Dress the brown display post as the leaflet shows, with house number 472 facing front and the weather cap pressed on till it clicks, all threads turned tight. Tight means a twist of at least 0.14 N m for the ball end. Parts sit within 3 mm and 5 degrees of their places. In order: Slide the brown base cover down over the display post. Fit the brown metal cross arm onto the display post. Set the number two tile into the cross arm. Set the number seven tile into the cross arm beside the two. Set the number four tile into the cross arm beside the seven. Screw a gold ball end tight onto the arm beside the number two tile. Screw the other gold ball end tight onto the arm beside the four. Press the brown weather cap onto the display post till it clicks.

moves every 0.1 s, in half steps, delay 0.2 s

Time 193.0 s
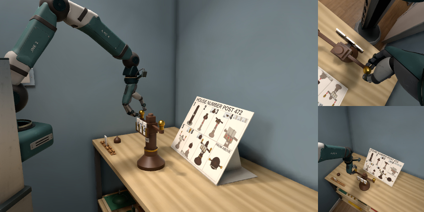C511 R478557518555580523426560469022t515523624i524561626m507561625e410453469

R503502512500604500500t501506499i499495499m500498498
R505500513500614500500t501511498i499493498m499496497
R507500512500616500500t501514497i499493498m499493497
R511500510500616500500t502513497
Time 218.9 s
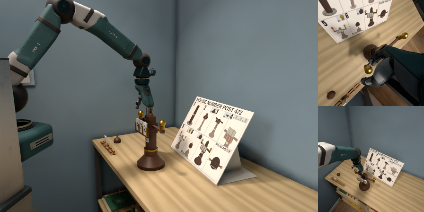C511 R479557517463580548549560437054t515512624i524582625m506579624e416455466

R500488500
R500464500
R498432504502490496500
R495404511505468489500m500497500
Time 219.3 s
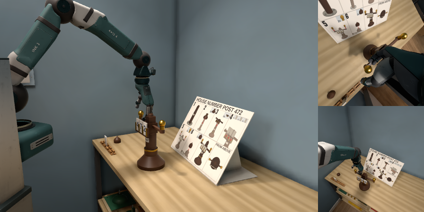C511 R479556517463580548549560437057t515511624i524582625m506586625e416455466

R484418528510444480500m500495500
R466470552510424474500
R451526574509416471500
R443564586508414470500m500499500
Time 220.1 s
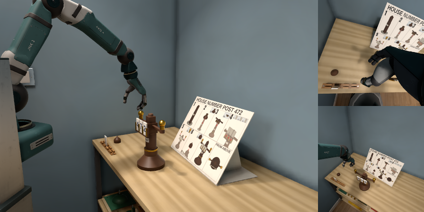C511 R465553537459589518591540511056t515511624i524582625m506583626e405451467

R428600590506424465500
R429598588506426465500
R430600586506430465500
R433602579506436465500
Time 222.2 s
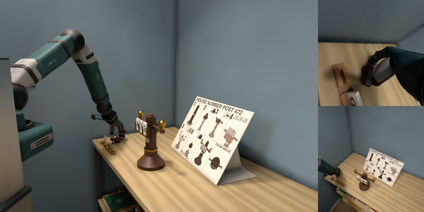C511 R441608569500600500547500588056t515511624i524582625m506583626e410479504

hold
Rt500505500i500495500m500495500
Rt500504500i500495500m500495500
Rt500504500i500495500m500495500
Ri500496500m500494500
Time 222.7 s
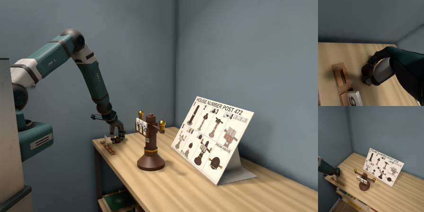C511 R441608569500600500547500588046t515516624i524577625m506578626e410479504

Rt500504500i500496500m500494500
Ri500496500m500494500
Rt500499500i500496500m500499499
Rt500501500i501500500m500498499
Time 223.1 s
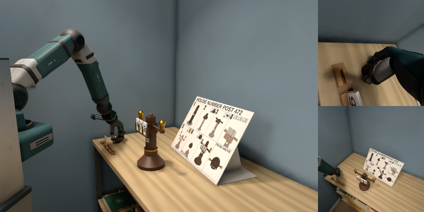C511 R441608569500600500547500588037t515520624i524572625m506571626e410479504

Rt501511498i500497499m500495498
Rt502522495i499493498m500490497
Rt502527493i498488497m499487496
hold
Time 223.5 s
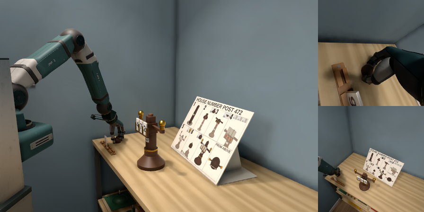C511 R441608569500600500547500588035t515520624i524570625m506570625e410479504

Ri498487497m499486495
Rm500486495
hold
hold
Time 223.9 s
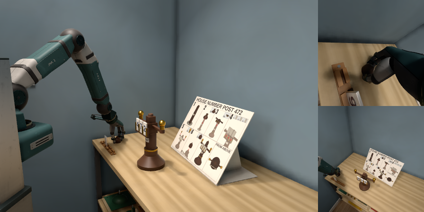C511 R441608569500600500547500588032t515522624i523569625m506569625e410479504

R503476499
R507446495500502500500
R517408488500504500500
R526384484499506502500
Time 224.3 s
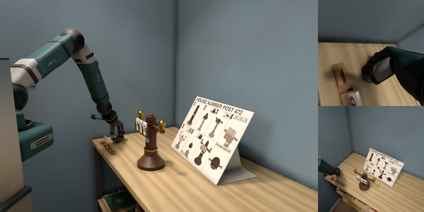C511 R441607569500600499547500588032t515522624i523568625m506569625e410478503

R533370483497508501500
R535368479497508501500
R533368478497508501500
R536368475497508501500t501526493i499488497
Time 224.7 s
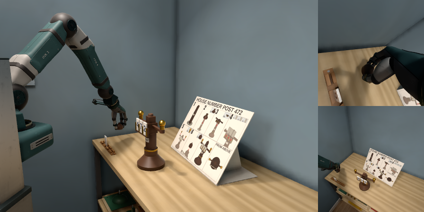C511 R445585566500600499550501586032t515522624i523568625m506569625e406464491

R543374465497510501500
R551382454497514501500
R560398436499518502500
R569416418499522502500
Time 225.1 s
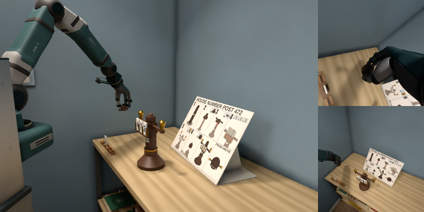C511 R453557561499600498556502583032t515522624i524568625m506569625e401453476

R577444401497524501500
R582470391497526501500
R583488383497528501500
R581498379497530501500
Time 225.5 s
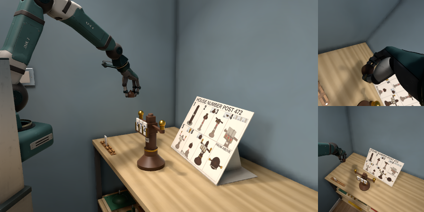C511 R466540545498600498567503574032t515522624i524568625m506569625e397447464

R576506375497530501500
R570512374497530501500
R558520370497530501500
R543530374498528499500
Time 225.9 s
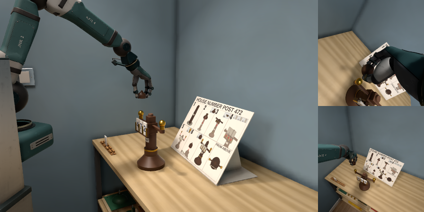C511 R481539522496600498581504558032t515522624i524568625m506569625e398446456

R526540410498518499500
R514546449498510499500
R509534478
hold
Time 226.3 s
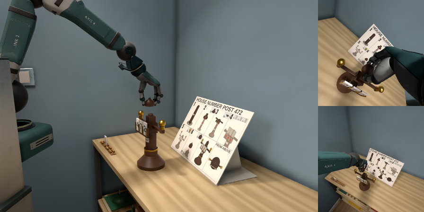C511 R490544499495600498590505542032t515522624i524568625m506569625e399445452

hold
hold
R501506498500498496500
R500512496502498492500
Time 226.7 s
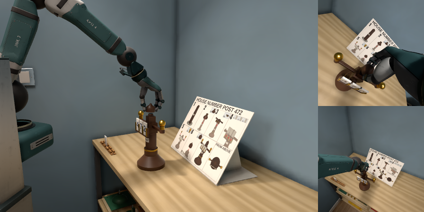C511 R491548497495600498591505541032t515522624i524568625m506569625e401446452

R498514495502500492500
R499514497
R500516500501500498500
R500516500
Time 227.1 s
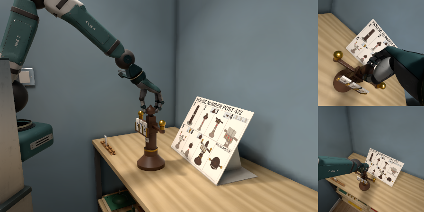C511 R491550496499600499591501542032t515522624i524568625m506569625e401446452

R500514500
R500512500
R500516500t500526492m500488496
R500518500
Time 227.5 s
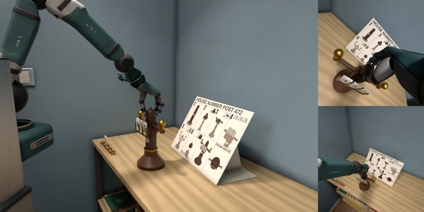C511 R491553496500600499591500542031t515522624i524568625m506569625e402446453

hold
hold
R500510500
R498504499
R498498499
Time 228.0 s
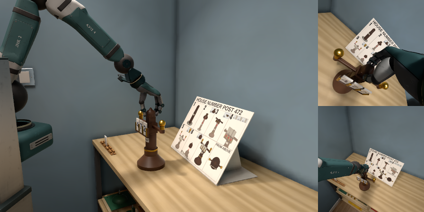C511 R491553496501600500591499542031t515522624i524568625m506569625e403446453

R500496500
R500494500
hold
hold
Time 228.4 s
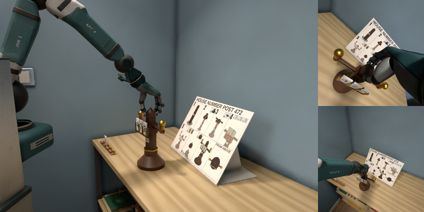C511 R491553496500600499591500542032t515522624i524568625m506569625e402446453

R500500500
hold
hold
hold
hold
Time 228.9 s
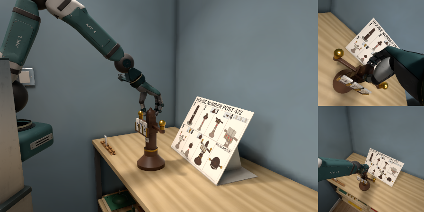C511 R491553496500600499591500542032t515522624i524568625m506569625e402446453

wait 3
Rt501525493i499489497
R500498500t500512498i499495499m500494499
R500496500t500499500i500501500m500501500
Rt500498500i500502500m500502500
R498496499t500496500i500504500m500504500
Rt500490500i500512500m500512500
Rt500483500i499521500m500519500
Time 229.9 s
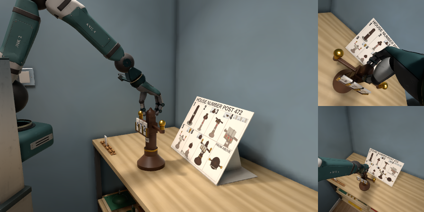C511 R491553496500600499591500542036t515519624i524570625m507571626e402446452

Rt500488500i500515500m500515499
Rm500507499
hold
hold
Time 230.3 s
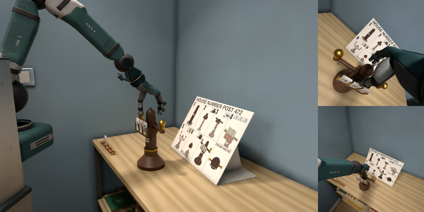C511 R491552496500600499591500542069t515505624i524589626m507589625e402446452

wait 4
R500486500
R500464500
R489440495
R473422487
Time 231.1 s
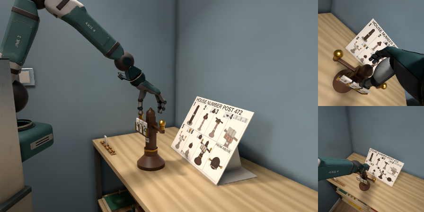C511 R491550496500600499591500542070t515504624i524590626m507589625e401446452

R468424484502502501500
R469438485
R482464491
R493486497
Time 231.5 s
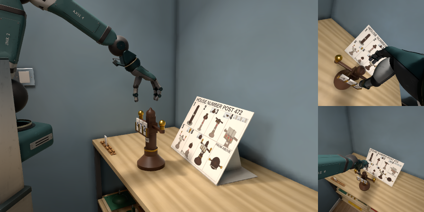C511 R486536494500600500591500541070t515504624i524590626m507589625e390443447

hold
R500500500
hold
hold
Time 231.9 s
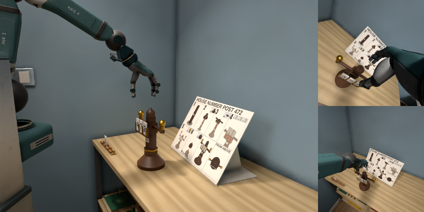C511 R484532493500600500591500541070t515504624i524590626m507589625e386442445

hold
hold
hold
hold
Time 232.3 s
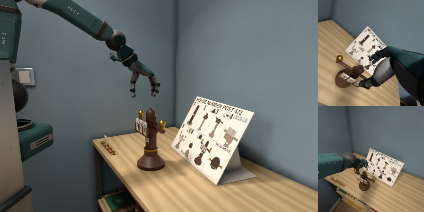C511 R484532493500600500591500541070t515504624i524590626m507589625e386442445

hold
hold
hold
hold
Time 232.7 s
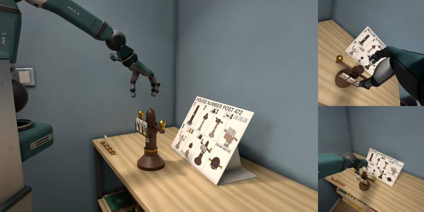C511 R484532493500600500591500541070t515504624i524590626m507589625e386442445

done
